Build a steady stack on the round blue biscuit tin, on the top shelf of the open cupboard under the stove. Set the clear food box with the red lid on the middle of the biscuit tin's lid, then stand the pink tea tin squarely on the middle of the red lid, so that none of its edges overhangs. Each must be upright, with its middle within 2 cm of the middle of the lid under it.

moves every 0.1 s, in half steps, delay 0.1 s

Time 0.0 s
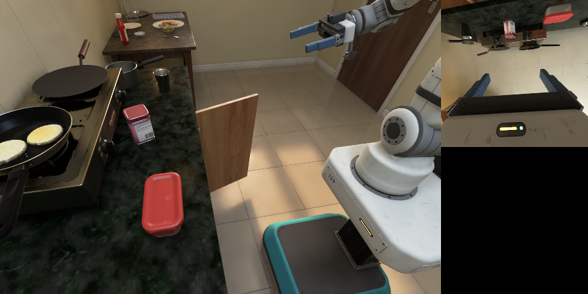C544 R556554417404527488512499401110e614479352

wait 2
R497504500500498497500
R496508498500496494500
R492514497499496493500
R489520497499494490500
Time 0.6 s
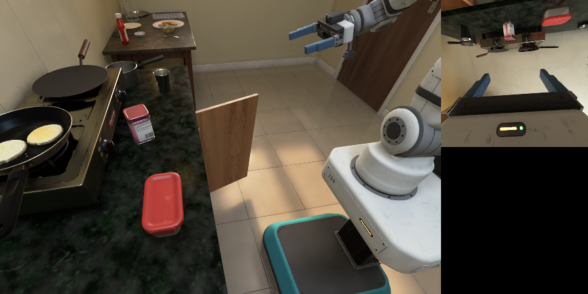C544 R555555417405529486514498401110e614479352

R486526497502490487500
R483530496502488485500
R482534495502488482500
R480540493504486478500
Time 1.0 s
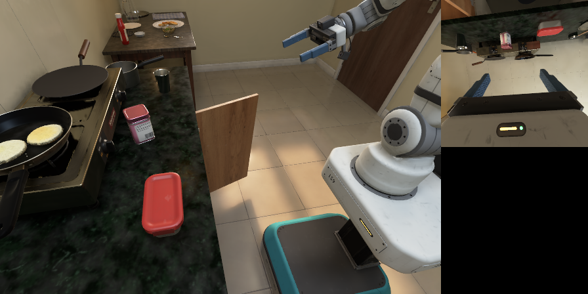C544 R552561416410539479521497402110e614479356

R479544495505482476500
R476548498508482473500
R475552499511480471500
R473554497514478471500
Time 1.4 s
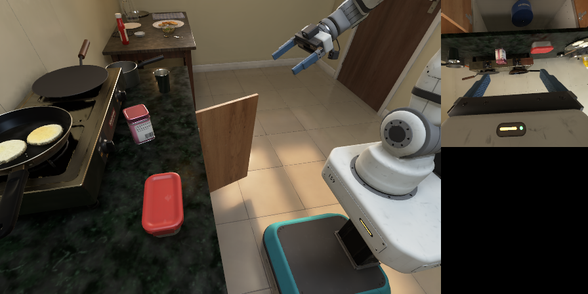C544 R547572415422556471533497406110e611480361

R470556503517478471500
R466556507521476470500
R461554508525474471500
R454552512530474473500
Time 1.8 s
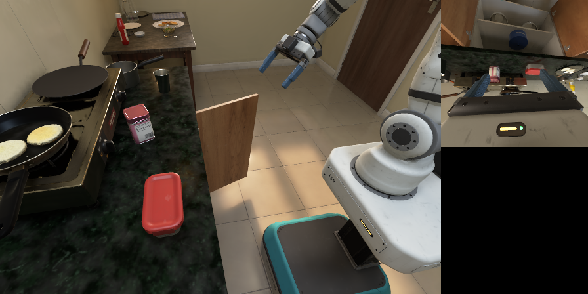C544 R540584415443575468550501413110e606481367

R447550516532472476500
R435546518536470478500
R423540516540468482500
R407534514543466488500
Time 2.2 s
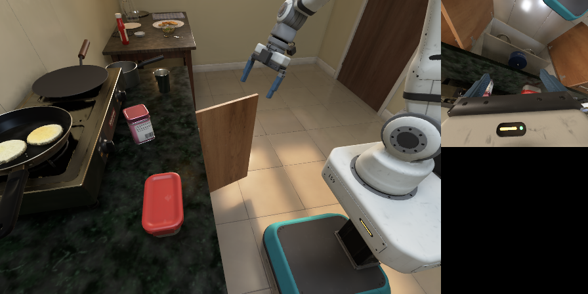C544 R527595419464591479568511428110e596484372

R393528508546464494500
R377522499547462498500
R361512484547460504500
R344506466546456512500
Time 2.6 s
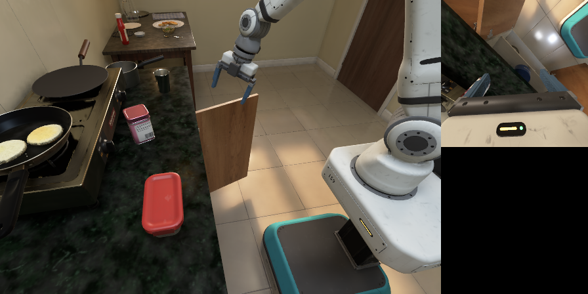C544 R502601419470595502586528457110e582488373

R330500444546450518500
R315494431551442526500
R320494445558434534500
R350496478562430535500
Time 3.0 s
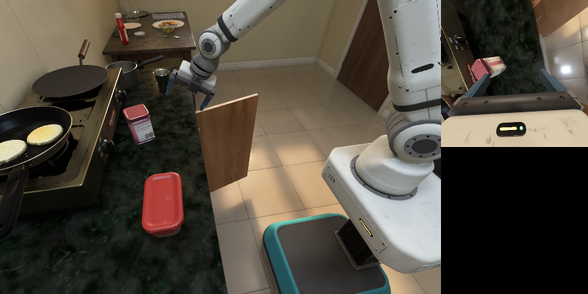C544 R465601406451585520587548507110e566494368

R384498503561430534500
R406500504559432532500
R421500491558432534500
R433502474556432535500
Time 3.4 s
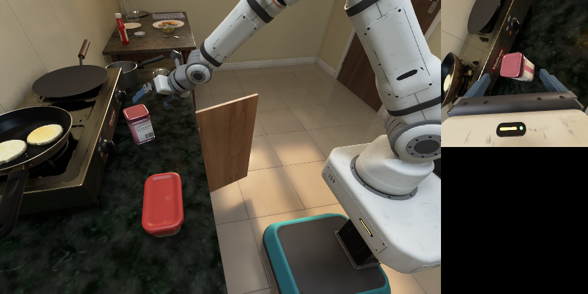C544 R440601404422559519554549568110e553503370

R447502457554432535500
R459500443546432536500
R471492429538432536500
R482480430527436532500
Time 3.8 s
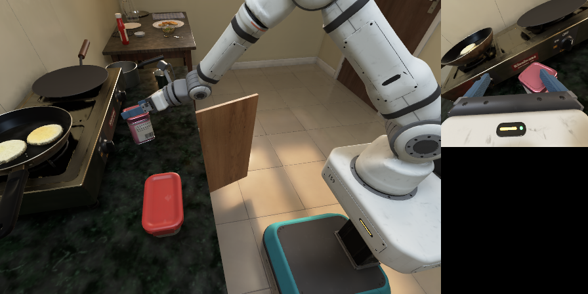C544 R428601393406533491500525597110e545512375

R490468436516442523500
R498466445509448513500
R505472444510450508500
R510482437512446508500
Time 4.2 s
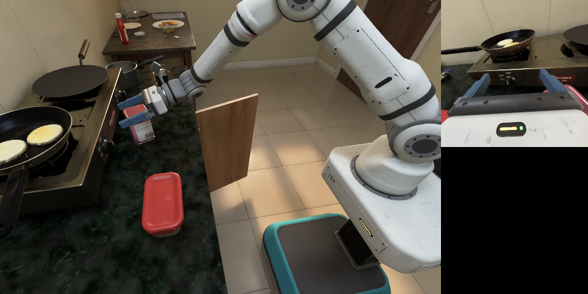C544 R427595378413522455457511589110e541518378

R519494429514442509500
R530504426514440509500
R540510428512440508500
R548516437513442505500
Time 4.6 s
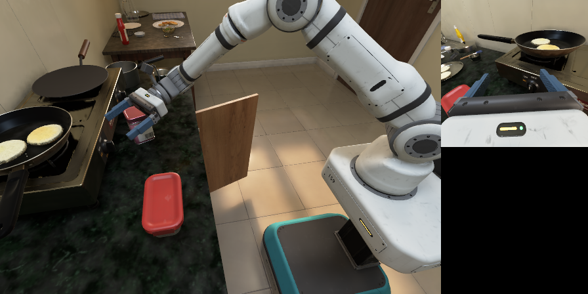C544 R432594362439524425422499563110e538522379

R550522448511444503500
R553522460511448501500
R554524473510452499500
R553522481510456499500
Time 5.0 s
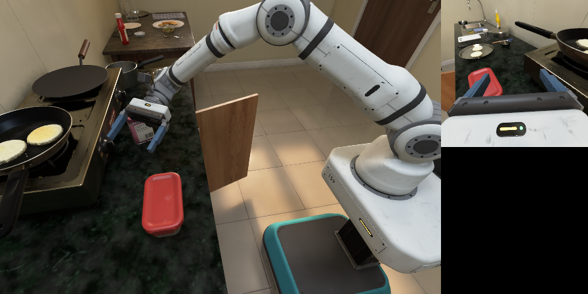C544 R443599351472530409404494527110e533529378

R549522488510460496500
R543518493509466495500
R538516497506470495500
R533514500506476495500
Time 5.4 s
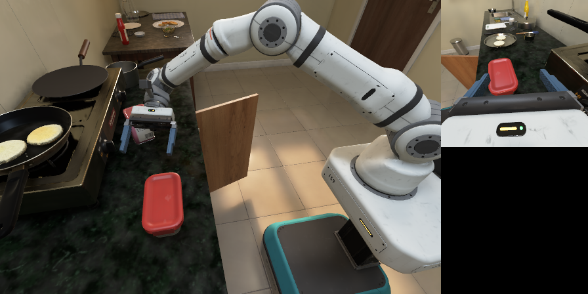C544 R453604349499537407400496499110e530534378

R527512503506480495500
R522508504504484496500
R515506502503488497500
R510504502501492499500
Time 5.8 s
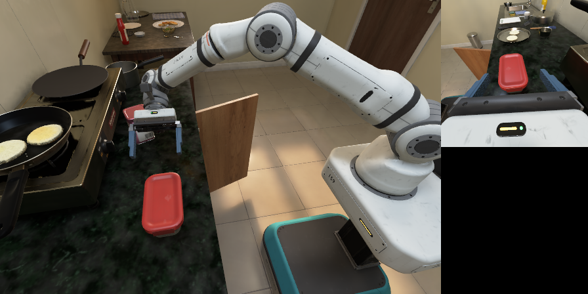C544 R459606349514540409401499485110e529537377

hold
hold
hold
R503520486500498500500
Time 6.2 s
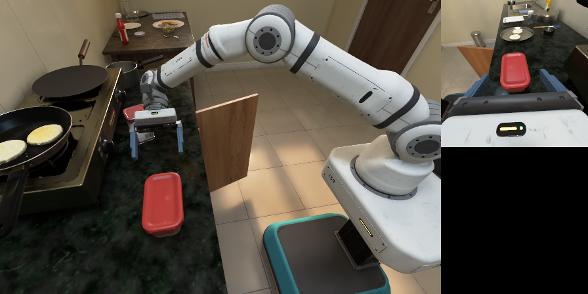C544 R459606349516540410402500482110e528538377

R510544472
R510560461501496499500
R512560457
R510552458500498500500
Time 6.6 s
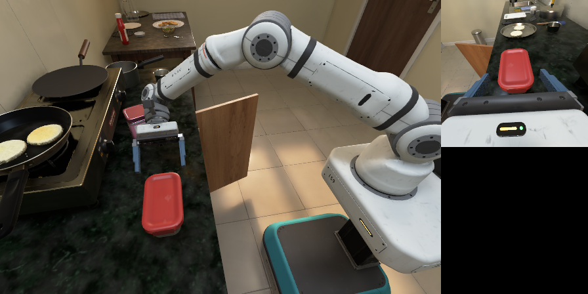C544 R461616343519541411402500480110e526540375

R510542461
R509532465
R509526468501498501500
R505518476
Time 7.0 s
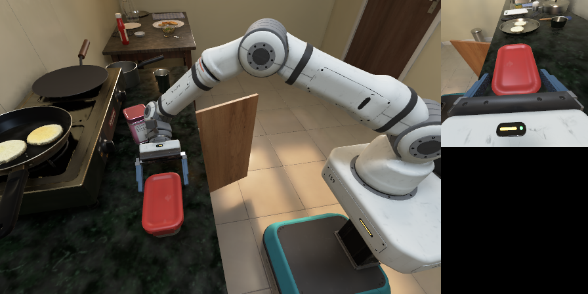C544 R463625335519540411402500479110e524543371

R502512485500500500500
R502506493
hold
hold
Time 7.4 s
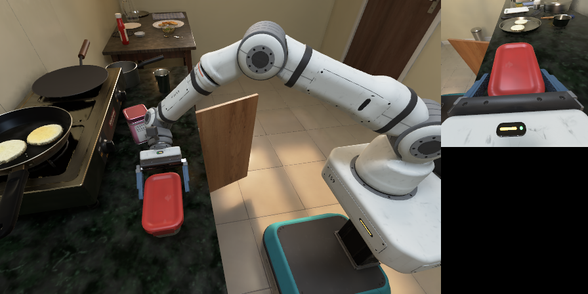C544 R464627332519541411402500479110e523543369

hold
R501498501500500500460
R500498500500500500460
R500500500500500500460
R500500500
hold
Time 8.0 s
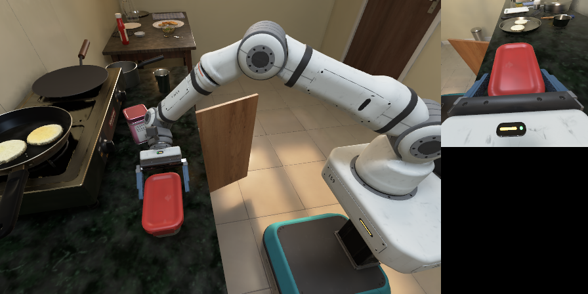C544 R464627332519541411402500479110e523543369

R500498500500500500460
R500500500500500500460
R500500500500500500490
R507486502500502500490
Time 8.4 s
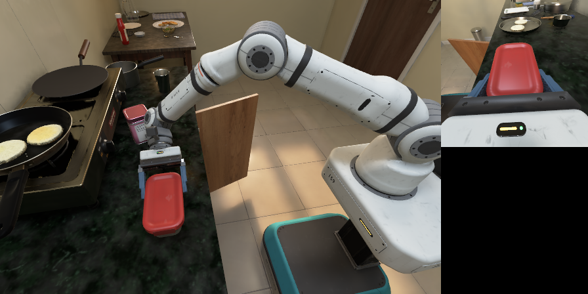C544 R464627332519541411402500479097e523543369

R518464505500502500490
R542452510500506500500
R569460519500516500500
R587472527500522500500
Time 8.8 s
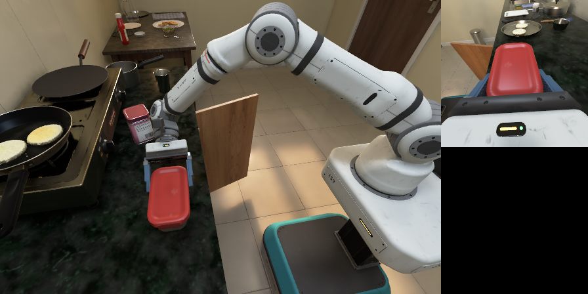C544 R470620333515541410401500483097e527535370

R596482531500524500500
R599490531500526500500
R599494531500526500500
R599494531500526500500
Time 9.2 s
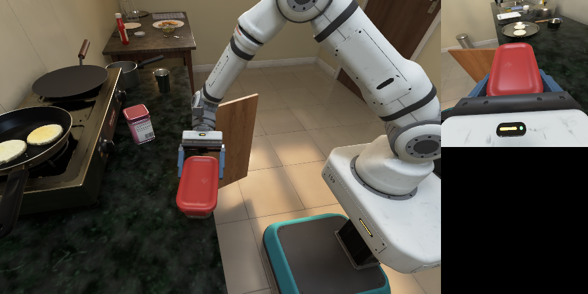C544 R491617340497541409400499503097e541517375

R598494530499526499500
R596502531499528499500
R590516534500530500500
R576536533500534500500
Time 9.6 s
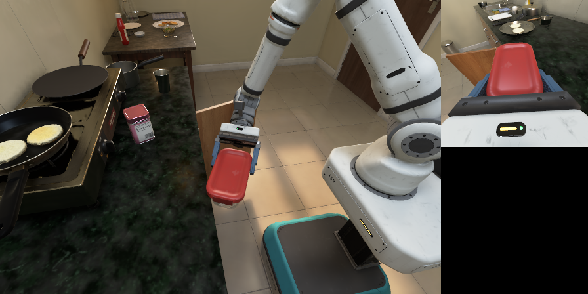C544 R511617347477540411403500525097e554507381

R559556532500536500500
R540574529500536500500
R521590526499536499500
R509600524500536497500
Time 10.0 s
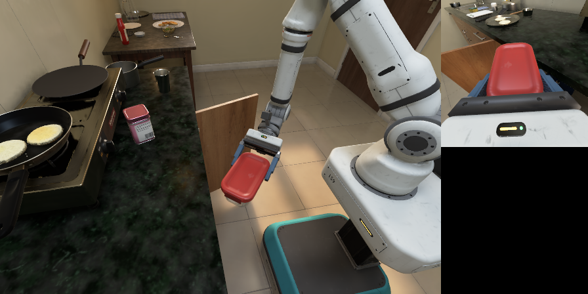C544 R523630354454540421413499550097e557511394

R505604523501534499500
R498604521500534500500
R488604522500536500500
R472598520501538499500
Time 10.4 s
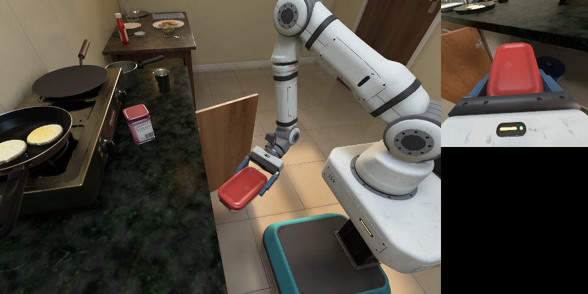C544 R523653359435540435429500571097e549534409

R454590515501538499500
R435578508500536500500
R415564502501534501500
R402550497501532501500
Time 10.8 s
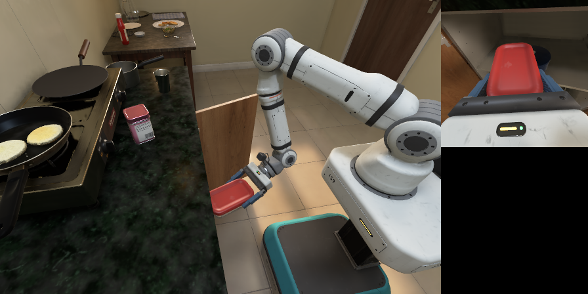C544 R512672362420541455451500587097e538557408

R394538494499528501500
R393530492499526501500
R394524491500522500500
R397520488500518500500
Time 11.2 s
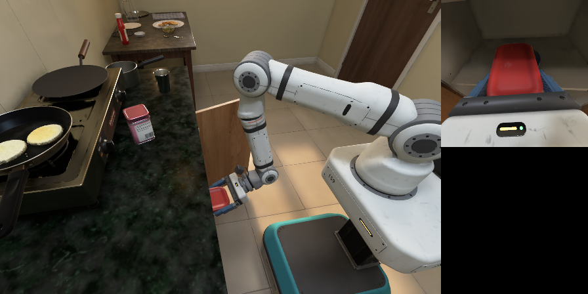C544 R490681361413541473470500595097e524565388

R399516487499516501500
R400512486499512501500
R402508484499508501500
R409504483
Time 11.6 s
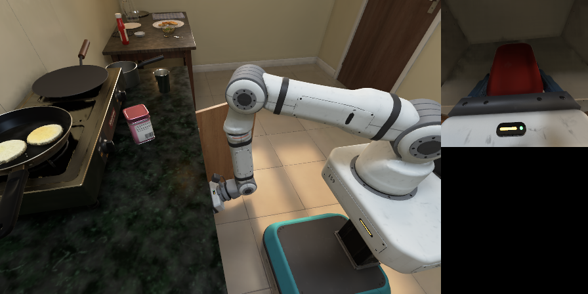C544 R469686358411541482480500598097e518568372

R417502484
R433500486500500500500
R452498489
R472498493
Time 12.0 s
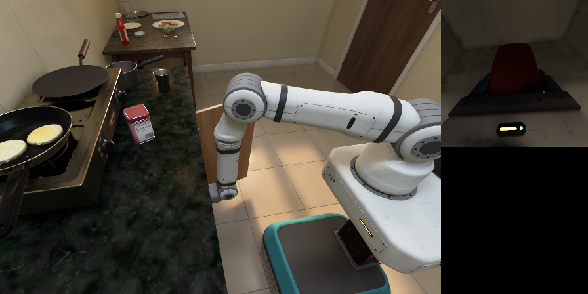C544 R453687355410541483481500598097e516570365

R485498498
R493498498
hold
hold
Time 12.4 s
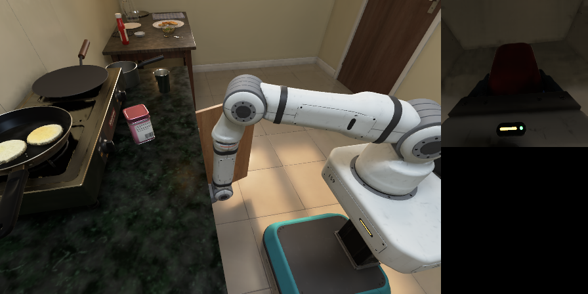C544 R450687354410541483481500598097e516570364

hold
R499500499
R497504497
R497508494
R497508494
R497508494
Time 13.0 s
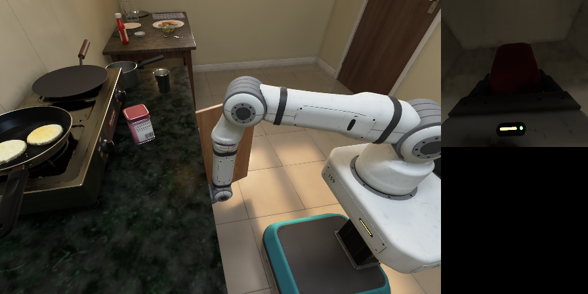C544 R450688354410541483481500598097e516571363

R496508496
R497508497
R499508499
R500508500
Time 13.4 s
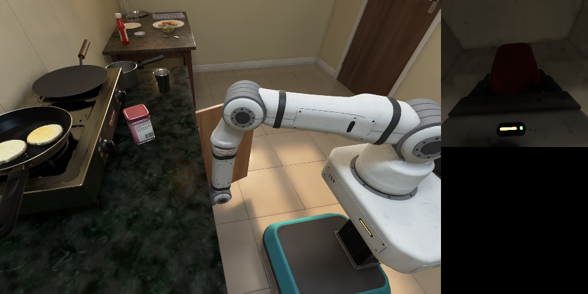C544 R449690353410541483481500598097e515573362

R501508501
R500498500
hold
hold
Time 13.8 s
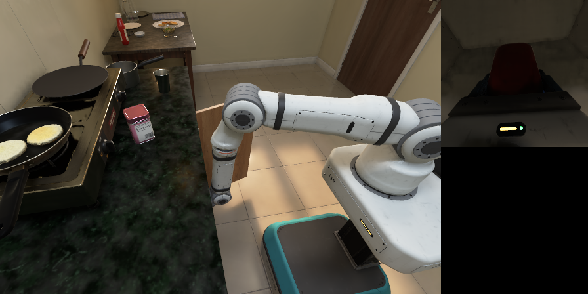C544 R449691353410540483481500598097e515574362

R503500500
hold
hold
R500498500500500500513
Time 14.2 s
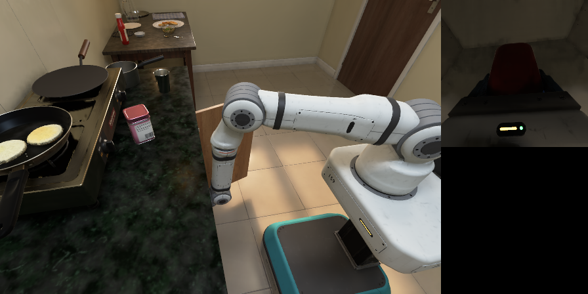C544 R449691352410541483481500598097e515574362

R500500500
hold
R501500501
hold
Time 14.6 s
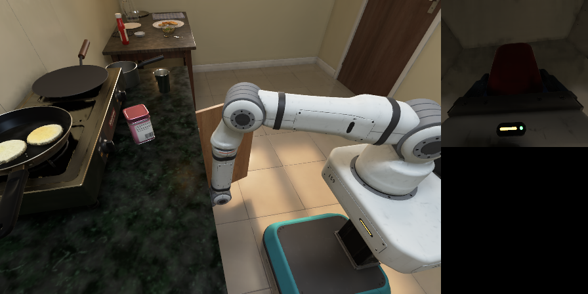C544 R449691352410541483481500598110e515574362

hold
R506498500
R528496504
R552494509
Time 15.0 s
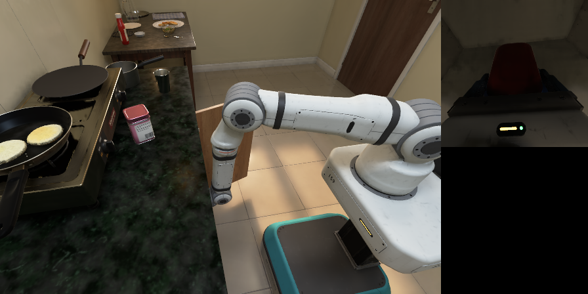C544 R450691353410541483481500598110e515574362

R572492513
R581490515
R587488518
R588486522500498500500
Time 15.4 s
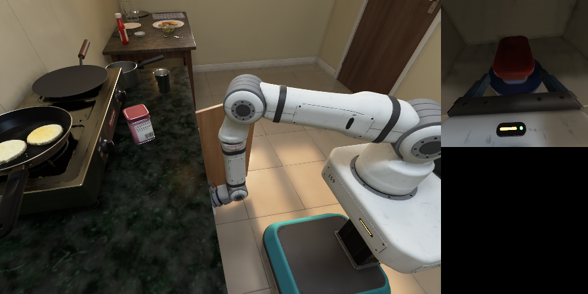C544 R466689356410541483481500598110e516571367

R585478534500496503500
R581468545500492503500
R575456556499490501500
R568448563499488501500
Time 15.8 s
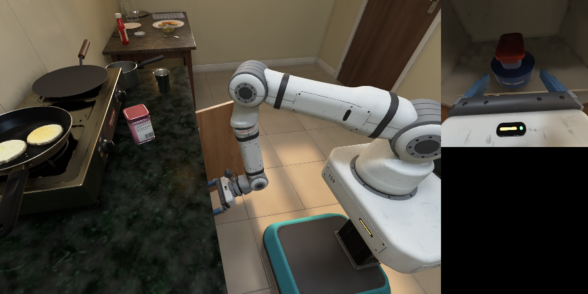C544 R484683364411540479477500597110e520568380

R558440569500488503500
R549432569500488503500
R535424568499488501500
R522418566499488501500
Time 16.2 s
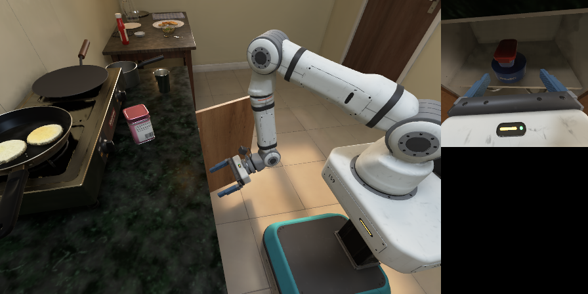C544 R496670379412539472469500595110e534556403

R510414564500488503500
R501410561501488501500
R496408561500490500500
R496408561499490501500
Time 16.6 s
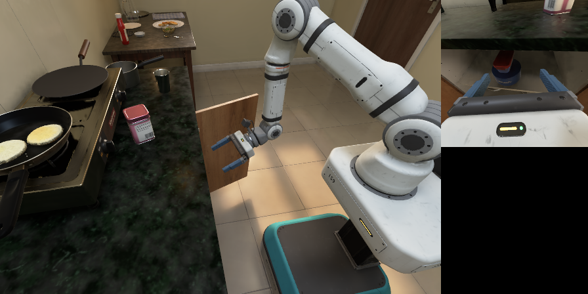C544 R498651392415538464461500592110e550537411

R496410561499490501500
R493410558500490503500
R479412557500490503500
R462420556499490501500
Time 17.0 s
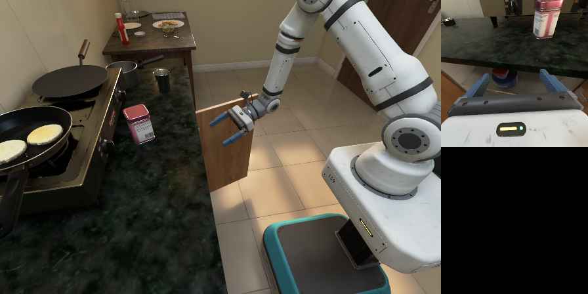C544 R496631405417536458455500589110e562521410

R437436547499490501500
R415452534500490503500
R400474521499492501500
R395490512499496501500
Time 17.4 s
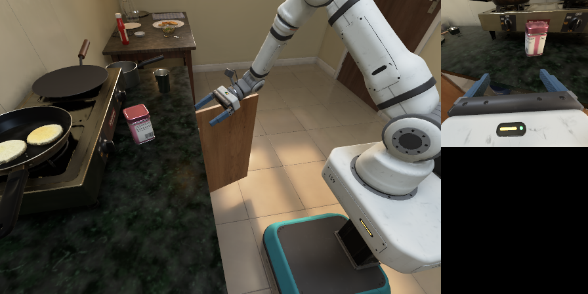C544 R481618414420535451448500585110e563517407

R392498509500496503500
R392498506
R396500505500498500500
R406500504500498500500
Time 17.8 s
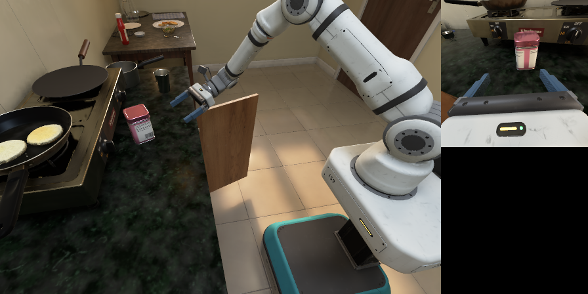C544 R458618416422535448445500583110e552526406

R426500505500498503500
R445500505500498503500
R464500503
R480502502
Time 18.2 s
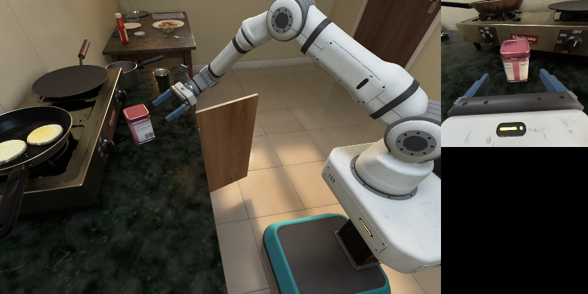C544 R443618416423534446443500582110e545535405

R493500501
hold
hold
R483504491500500500496
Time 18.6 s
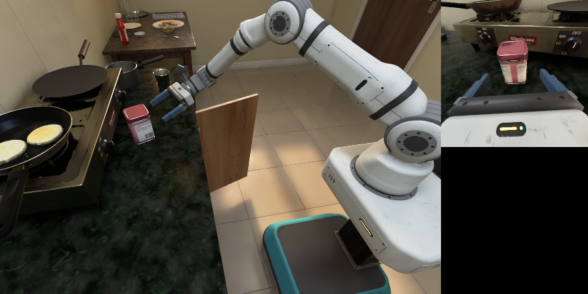C544 R441618417423534447443500582110e544537405

R467510479500502500500
R453516470
R450514469500502500500
R450514469500502500500
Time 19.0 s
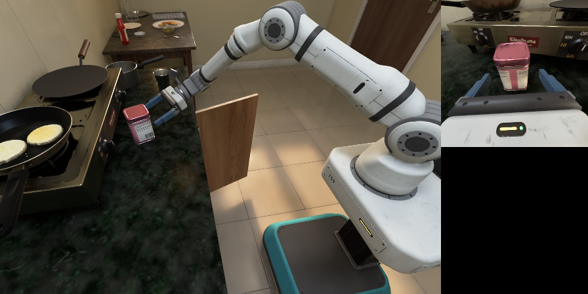C544 R434620412422534447444500583106e540540402

R453516470
R459512473500502500500
R470508482
R479504486
